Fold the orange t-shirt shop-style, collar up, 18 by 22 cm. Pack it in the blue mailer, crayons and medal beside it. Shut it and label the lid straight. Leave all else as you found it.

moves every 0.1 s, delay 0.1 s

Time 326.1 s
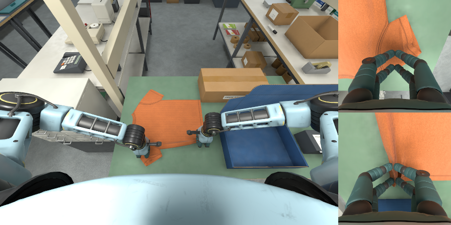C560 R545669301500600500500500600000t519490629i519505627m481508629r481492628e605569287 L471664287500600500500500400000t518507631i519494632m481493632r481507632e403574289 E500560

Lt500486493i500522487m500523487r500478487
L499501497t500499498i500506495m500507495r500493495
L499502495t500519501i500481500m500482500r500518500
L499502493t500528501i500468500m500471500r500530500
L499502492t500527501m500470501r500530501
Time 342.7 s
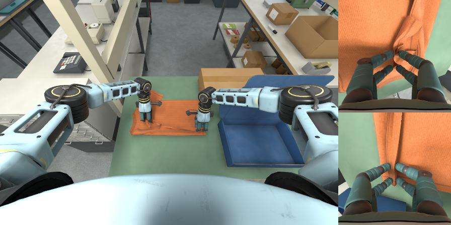C560 R546670320500594466500534594025t519477630i519519630m481519630r481480630e591573295 L469669334500594466500466406025t518523631i519481630m481480630r481519630e429579299 E500560

R499498503501500500500t500494501i500510501m500509501r500491501 L500499503t500506500i500490501m500491501r500509501
R499499503i500503500 L500499503501501500500t500501500i500497500
R499499504501500500500t500501500 L500499503
R500499504 L500499503
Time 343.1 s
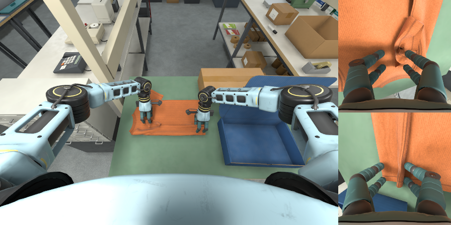C560 R546669321500594467500533594040t519471631i519528631m481528631r481472631e591573295 L469669335500594467500467406041t518529631i519472631m481472631r481528631e430579299 E500560

R500499503501500500500 L500498503501500500500
R500499503 L500498502
R500499503502499500500 L499498502502500500500
R500498503 L499499502
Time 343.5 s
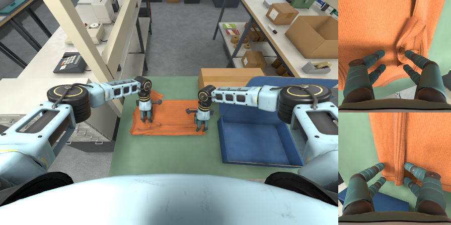C560 R546669323500595468500532595040t519472631i519528631m481528631r481472631e590573296 L469668336500595468500468405040t518528631i519472631m481472631r481528631e430578299 E500560

R500498502 L499499502
R500499502 L500499502
R500499501
hold
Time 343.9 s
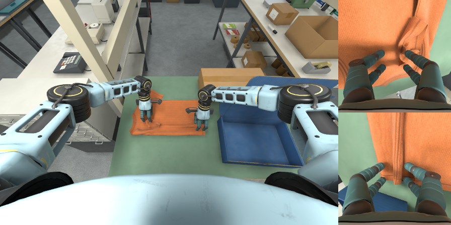C560 R546669323500595469499531595040t519472631i519528631m481528631r481472631e590573296 L469668337500595469500469405040t518528631i519472631m481472631r481528631e430578299 E500560

hold
hold
R499497505504501499500 L499497504503500500500
R499494510507501499500 L499494509506499500500
R498490514510501500500 L499490514509499500500
